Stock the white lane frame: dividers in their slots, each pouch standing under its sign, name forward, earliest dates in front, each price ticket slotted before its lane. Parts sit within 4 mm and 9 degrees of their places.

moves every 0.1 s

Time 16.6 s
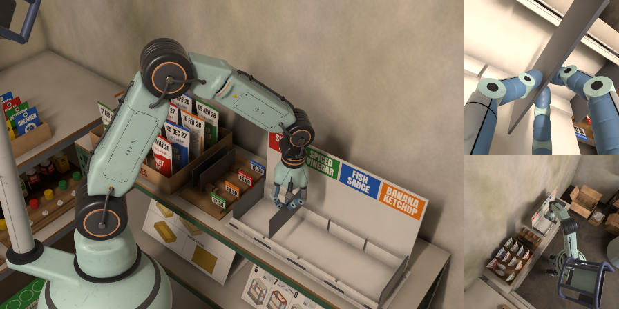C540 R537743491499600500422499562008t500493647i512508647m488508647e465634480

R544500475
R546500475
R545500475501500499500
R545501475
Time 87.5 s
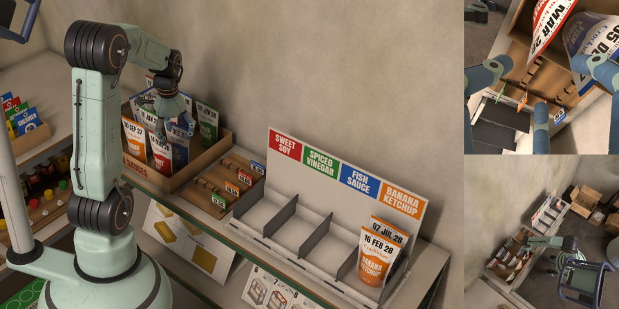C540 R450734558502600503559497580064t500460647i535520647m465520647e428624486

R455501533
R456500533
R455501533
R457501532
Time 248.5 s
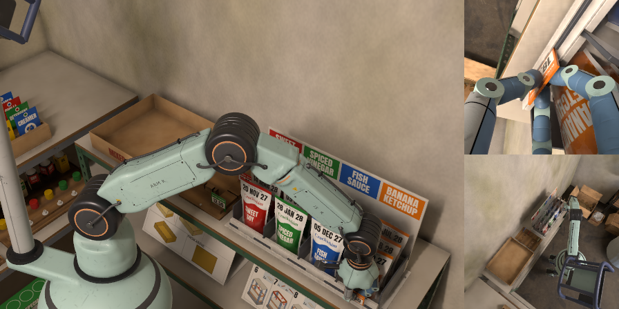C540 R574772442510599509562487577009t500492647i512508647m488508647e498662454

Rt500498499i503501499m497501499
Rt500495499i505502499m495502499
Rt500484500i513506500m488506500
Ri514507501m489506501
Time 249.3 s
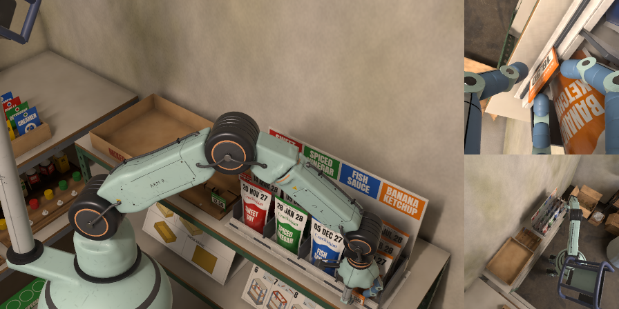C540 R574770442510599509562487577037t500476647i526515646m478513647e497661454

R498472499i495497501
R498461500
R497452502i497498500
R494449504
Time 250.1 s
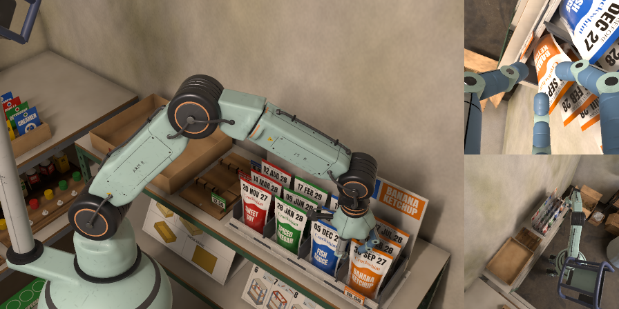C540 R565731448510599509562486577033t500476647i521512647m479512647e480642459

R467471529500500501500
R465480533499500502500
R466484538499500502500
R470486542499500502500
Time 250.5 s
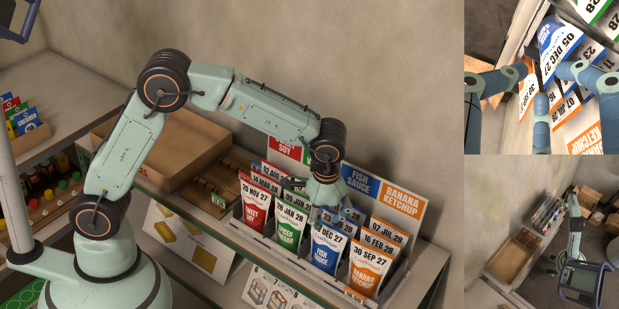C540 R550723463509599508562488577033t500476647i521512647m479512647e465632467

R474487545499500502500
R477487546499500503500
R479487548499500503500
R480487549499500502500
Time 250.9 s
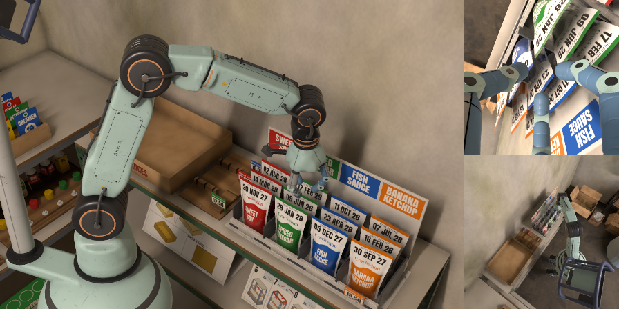C540 R540717484506600505563492577033t500476647i521512647m479512647e455628474

R483488549499499501500
R484488550499499502500
R485488550499500502500
R486488550499500502500
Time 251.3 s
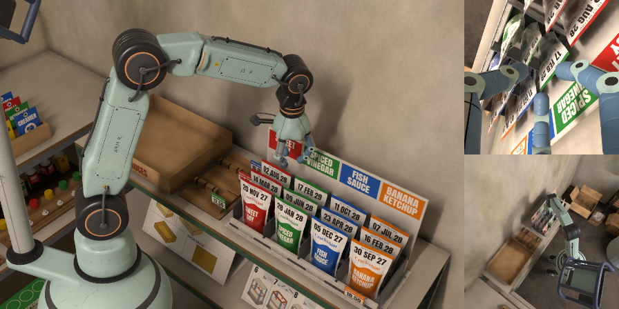C540 R533711506504600503563495578033t500476647i521512647m479512647e450627479

R486489551
R485491551500500502500
R485494550499500502500
R486499550
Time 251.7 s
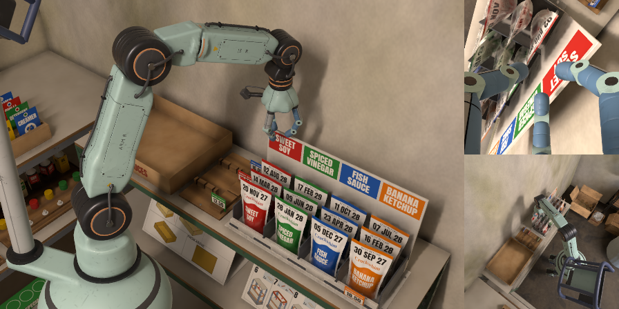C540 R527708528502600501563498578033t500476647i521512647m479512647e451629486

R487505549500500501500
R487511546
R488519543500500501500
R489525538
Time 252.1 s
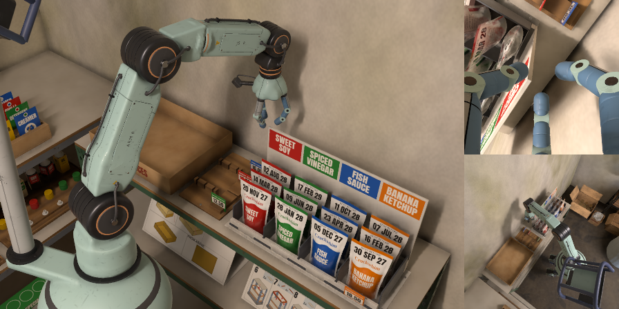C540 R522714548501600500563499578033t500476647i521512647m479512647e454633494

R491533533
R492540528
R493545523
R494549518
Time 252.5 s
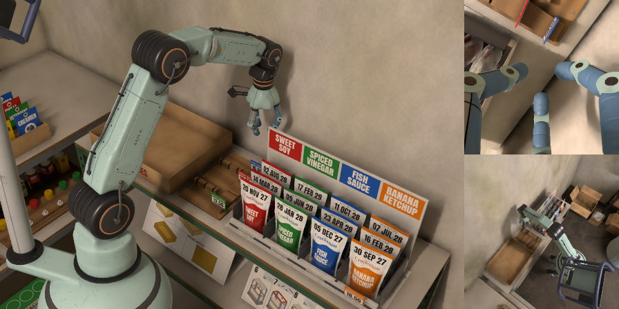C540 R519732560501600500563499578033t500476647i521512647m479512647e458639503

R495551513
R496551510
R498549506
R499545503
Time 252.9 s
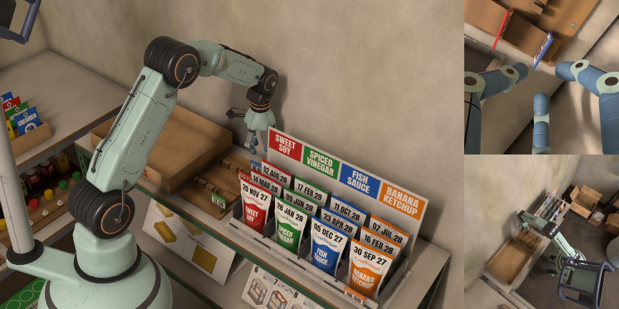C540 R517754564501600500563499578033t500476647i521512647m479512647e463647510

R500534502
R500522500
R500511499
R500503500
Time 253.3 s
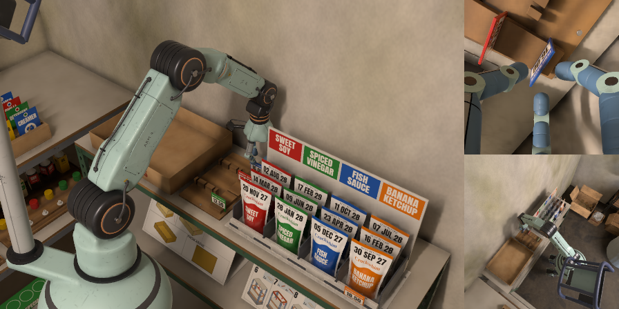C540 R517763564501600501563499578033t500476647i521512647m479512647e466651513

hold
hold
R500507499t500501500
R500515499t500505498i495497498m505497498
R500518500t500501500i499500500m501500500
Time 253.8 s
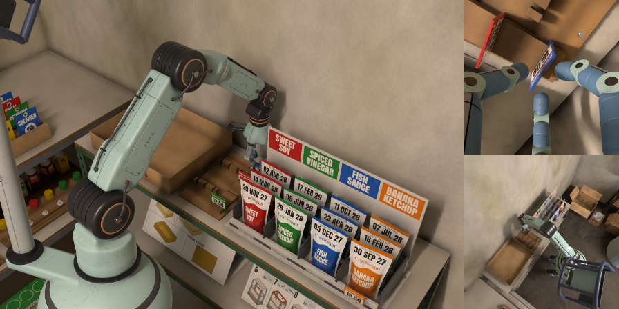C540 R517766564501600501563499578030t500478647i520512646m480512646e466652514

R500517500501500500500i499500500m501500500
R500511500
Rt500499500
hold
hold
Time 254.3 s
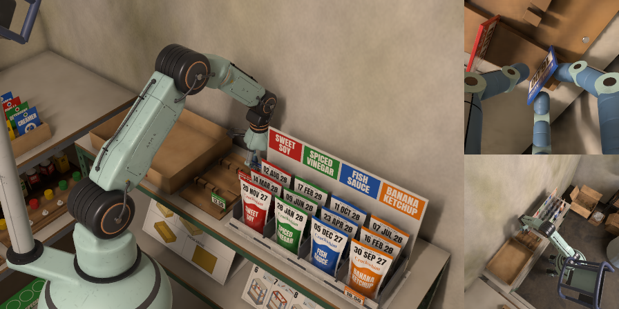C540 R517770564501600502563498578029t500477647i519511646m481512646e468655516

Rt500506502i496497501m504497501
hold
Rt500506501i496497501m504497501
Rt500510498i495497499m505497499
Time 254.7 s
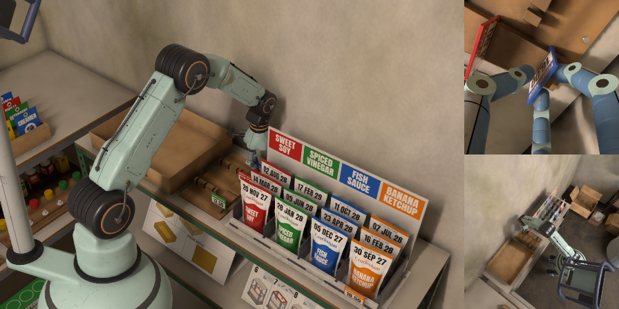C540 R517770564501600502563498578019t500484648i516509647m484509647e468654516

Rt500511497i496498499
hold
Rt500505499m502499500
Rt500506498i498498500m503498500
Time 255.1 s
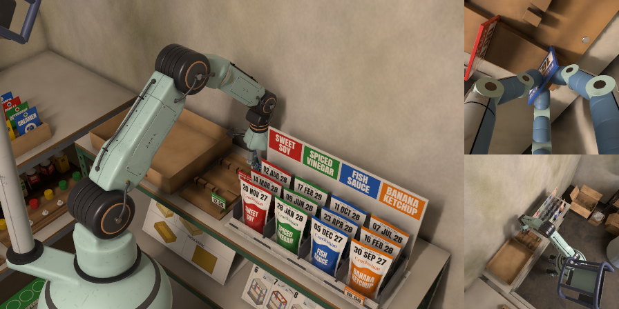C540 R517770564501600502563498578010t500492647i513508647m487508647e468654516

Rt500508497i497497500m504496500
Rt500508496i495495499m505495499
Rt500508496i495494498m505494498
Rt500508495i495493497m504493496
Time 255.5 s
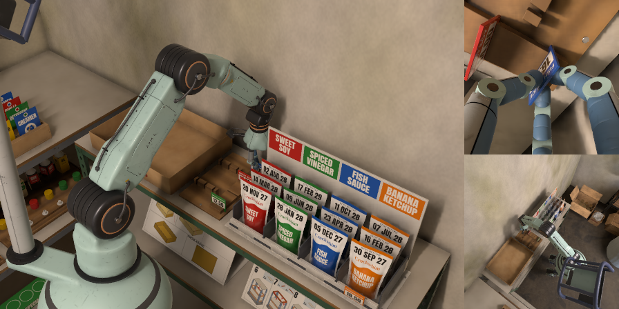C540 R517770564501600502563498578007t500493647i511508648m489508648e468654515

R500499500i496492496m501493497
R500493500
R500484500
R500471500
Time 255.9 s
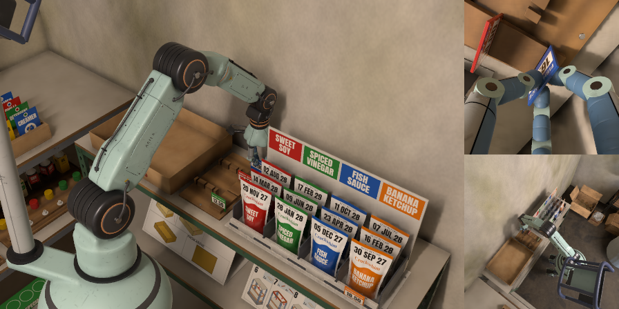C540 R517766564501600502563498578007t500493646i511507647m488507647e467653514

R500460499
R500452497
R499448495
R498447493
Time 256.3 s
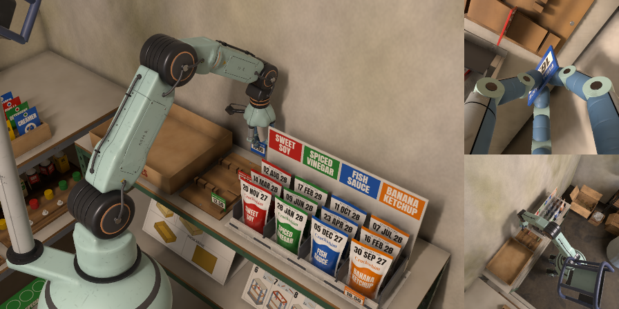C540 R517744562501600502563498578007t500493646i511507647m488507647e461644508

R497448490
R496450484
R495454479
R494460474
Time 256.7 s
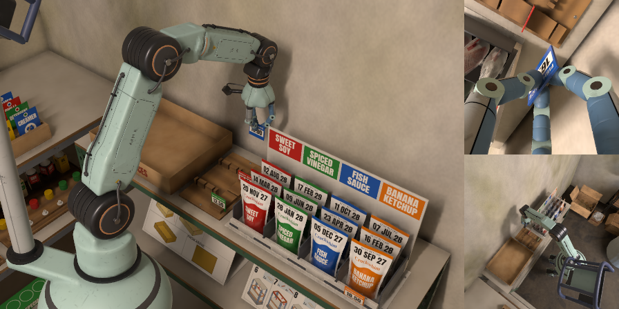C540 R515723555501600502563498578007t500493646i511507647m488507647e454635499

R493468470
R491478463500500500500
R489487458
R488496454501500499500
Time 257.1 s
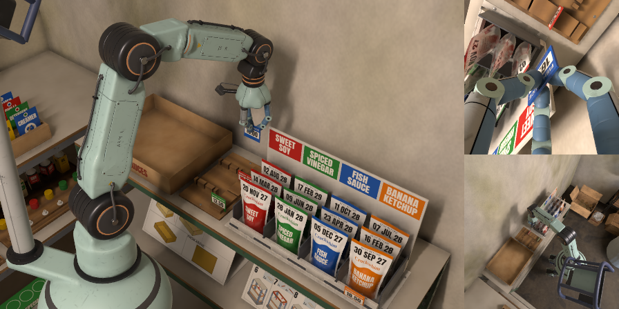C540 R510715538502600503563497578007t500493646i511507647m488507647e444628488

R488504451501500499500
R490510449501500499500
R494514449501500499500
R499516450501500499500
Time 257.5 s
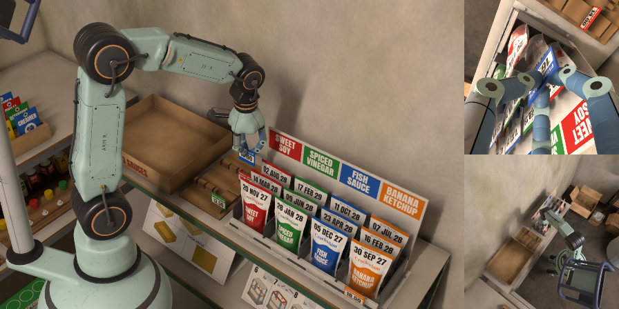C540 R507720516504600506562493578007t500493646i511507647m488507647e434623478

R503518450501500498500
R509520451501500498500
R514521454501500498500
R520523457501500498500
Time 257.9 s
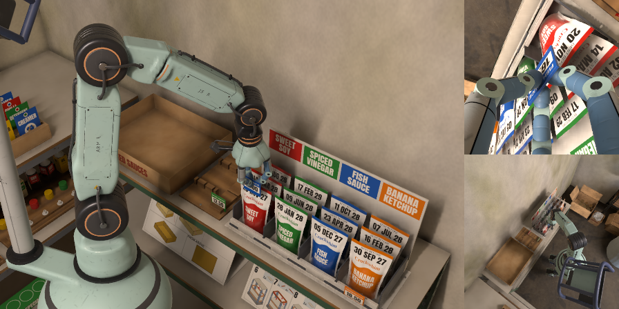C540 R511728495506599509562489578007t500493646i511507647m488507647e433622475

R525524459501500498500
R529525461501501498500
R532526464501501498500
R534526467501500498500
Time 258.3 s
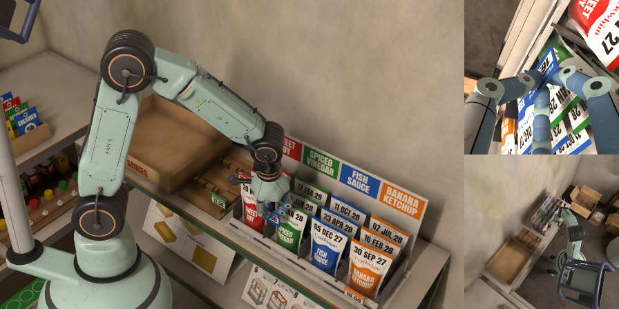C540 R523739478508599511562486577007t500493646i511507647m488507647e447625474

R536525469501500498500
R536526470501500498500
R536527470501500498500
R536528471
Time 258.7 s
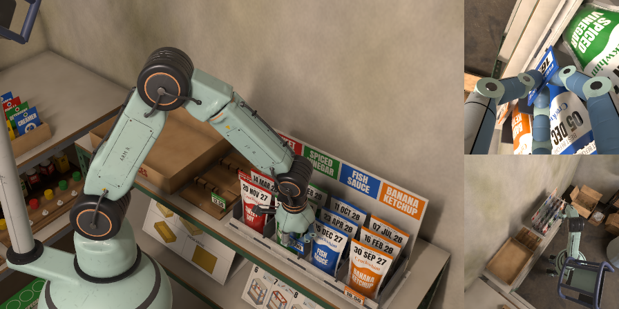C540 R539751464510599513562483577007t500493646i511507647m488507647e465632469

R534529474
R526530483500500499500
R517528492
R511521500
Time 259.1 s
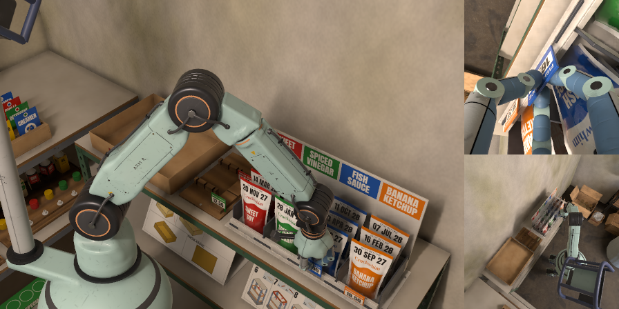C540 R549763458510599514562483577007t500493646i511507647m488507647e480642464

R508513505
R504506505
R501502502
hold
hold
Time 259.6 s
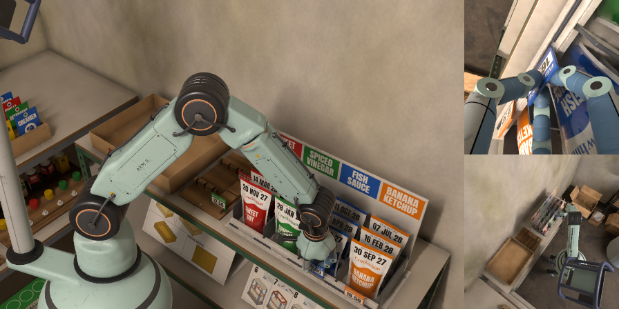C540 R550766459511599513562483577007t500493646i511507647m488507647e482644464

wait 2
R500501501
R501502502
R501503503
R502503502500500501500
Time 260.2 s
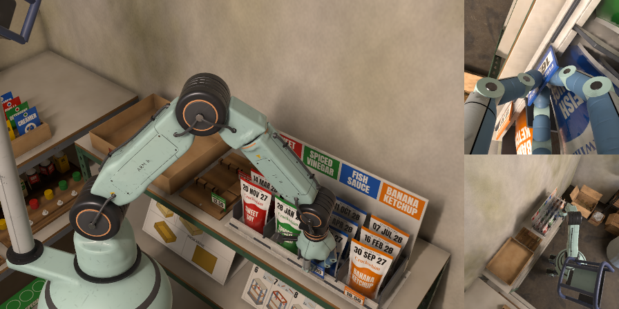C540 R551767460511599513562483577007t500493646i511507647m488507647e483644464

R501504501
R500505501
R499506501
R500506500
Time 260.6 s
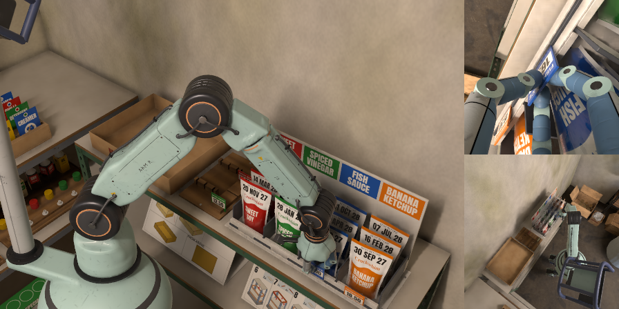C540 R551769460510599513562483577007t500493646i511507647m488507647e484646464

R500506500
R500506500
R500506500
R500505500
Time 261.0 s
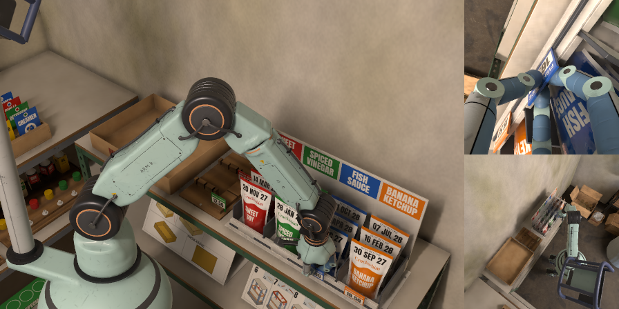C540 R551771460510599513562483577007t500493646i511507647m488507647e486647464

R500503500
hold
Rt500502499i502500500m500500499
Rt500503498i502500499
Rt500504498i503499499m500499499
Rt500505498i502497499m500497499
Rt500505498i501496499m500496499
Rt500506498i500494500m500494500
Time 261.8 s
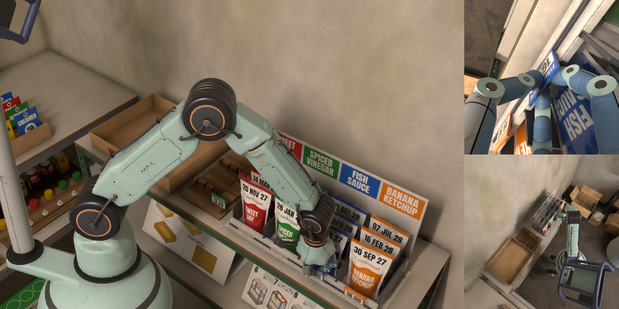C540 R551772460510599513562483577008t500493646i513508646m488508646e486647464

hold
Rt500501499i499499500m500499500
Rt500500499i500500499m500500499
Rt500499499i501501499m499501499
Rt500498500i504502500m497502500
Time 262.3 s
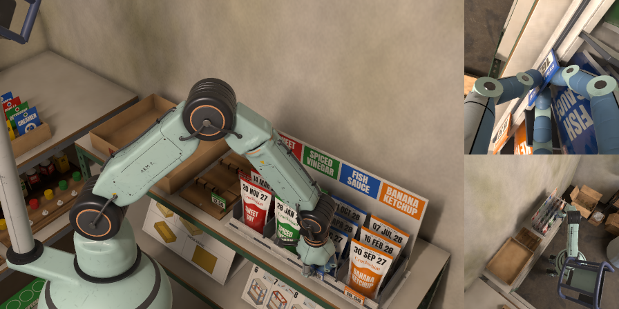C540 R551772460510599513562483577010t500491646i513509646m488509646e486647464

Rt500496500i505503500m495503500
Rt500483500i511506500m487506500
Rt500486500i507503500m486506500
Ri503501500m492503500
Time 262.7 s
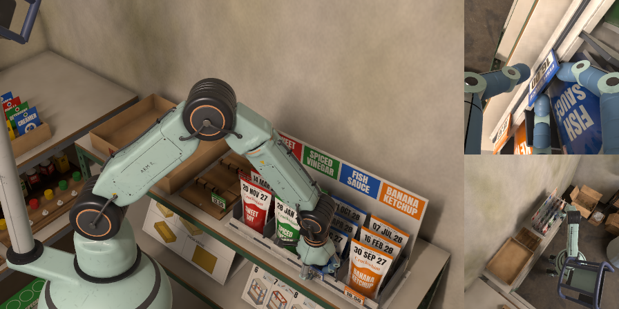C540 R551772460510599513562483577035t500477646i522513646m476514646e486648464

R500499500m500499500
R499493499m504498500
R498485499
R492477502
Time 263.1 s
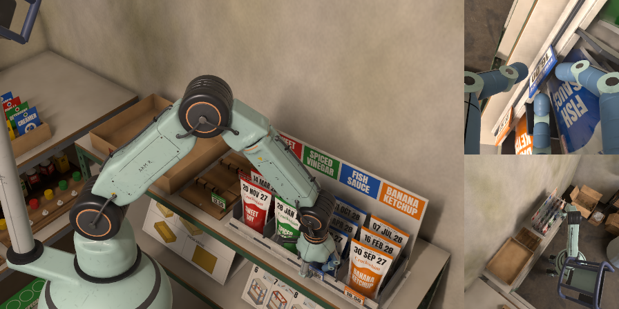C540 R550768460510599513562483577033t500476646i521513646m479513646e484646464

R484472507
R472473513
R462478519499500501500
R456482522498500502500
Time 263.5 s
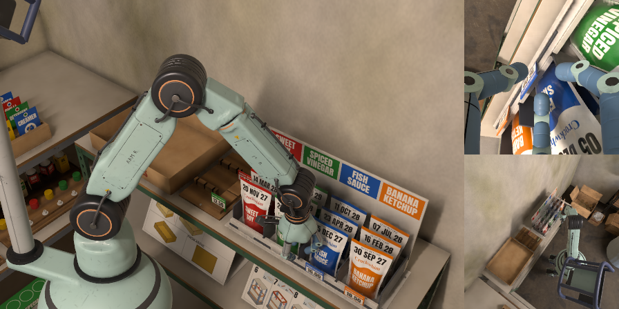C540 R537757467510599512562484577032t500476646i521513646m479512646e471636468

R455485522498500502500
R455487522498500502500
R455487523498500503500
R455487525497500503500
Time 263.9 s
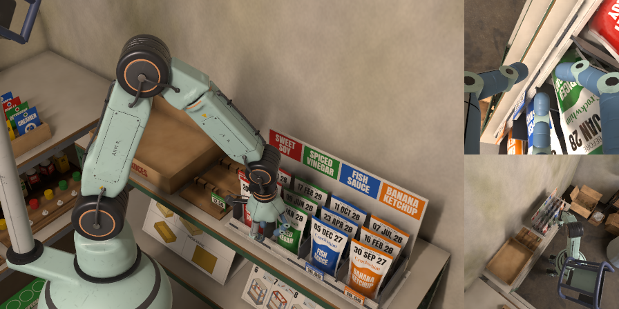C540 R517751477507599509563489577032t500476646i521513646m479512646e454628473

R456487527497500503500
R459486529498500503500
R461486531498500503500
R464487535498499503500
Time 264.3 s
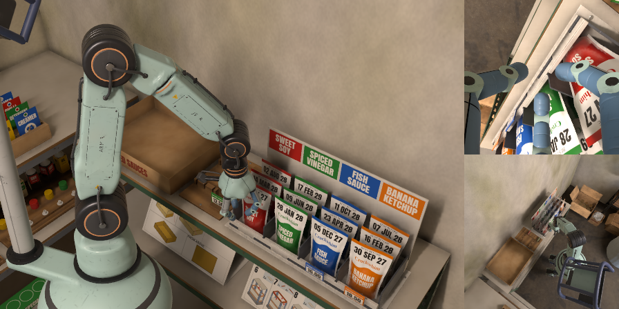C540 R499745490505600504563494578032t500476646i521513646m479512646e436623475

R468487539498499503500
R475488544498500503500
R482490547498500502500
R488497548499500502500
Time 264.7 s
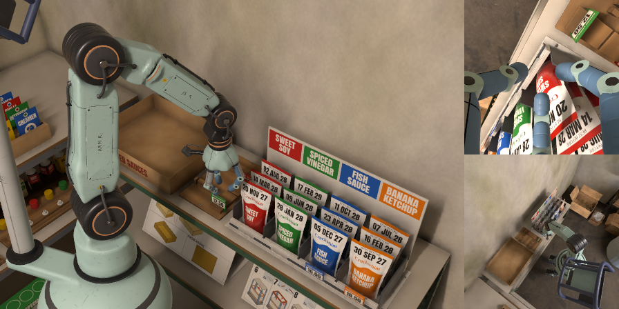C540 R489740509502600501562498578032t500476646i521513646m479512646e429622475

R492506546
R494520539500500501500
R496533531
R498540520
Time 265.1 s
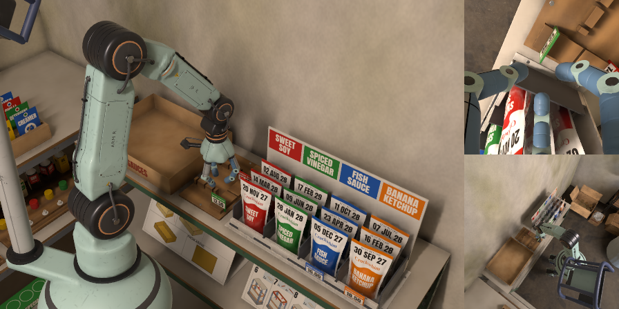C540 R487751524501600500563500578032t500476646i521513646m479512646e438625484

R499540511
R500531504
R500521501
R500510500
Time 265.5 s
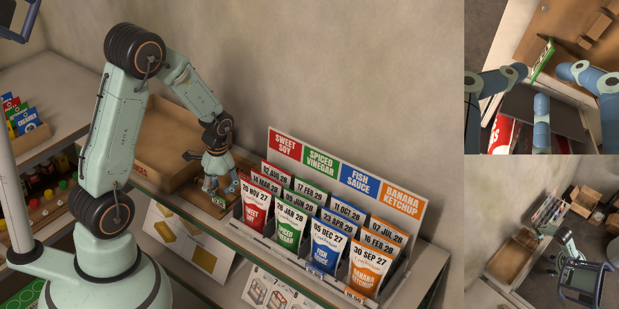C540 R487762526501600500563499578032t500476646i521513646m479512646e446630493

hold
hold
R500508500i501500500m499500500
R499516500t500503499i496497499m504497499
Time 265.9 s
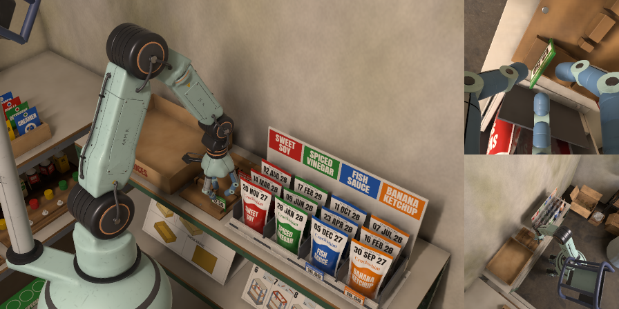C540 R486765526501600501563499578032t500476646i521512646m479512646e447631494

R500518500t500501500i499499500m501499500
R500516500t500504499i494496498m506497498
R500510500t500499501i501500501m499501501
Rt500503499i495497498m505497498
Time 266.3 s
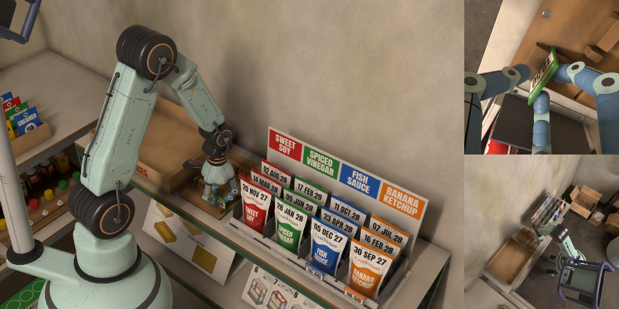C540 R486771526501600501563499578026t500478646i518510646m482511646e451634498

Rt500499501i502502501m498501501
Rm498501501
Rt500505502i496497501m504497501
Ri496497501m504497501
Rt500506501
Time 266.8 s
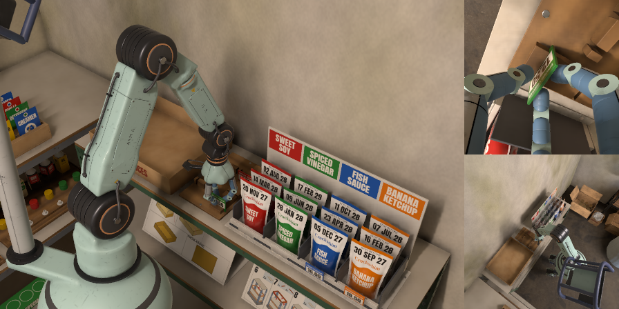C540 R486771526501600501563499578018t500483648i515508647m485508647e451634498

Rt500508499i496498500m504498500
Rt500509498
Rt500508498i498499500m502499500
Rt500506499
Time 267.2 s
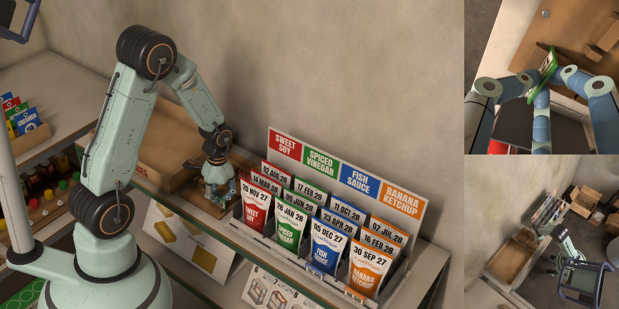C540 R486771526501600501563499578009t500491647i512508647m488508647e451634498

Rt500507498m501499500
Rt500509496i499498499m502498499
Rt500509496i498496499m502496499
Rt500509495i498494498m503494498
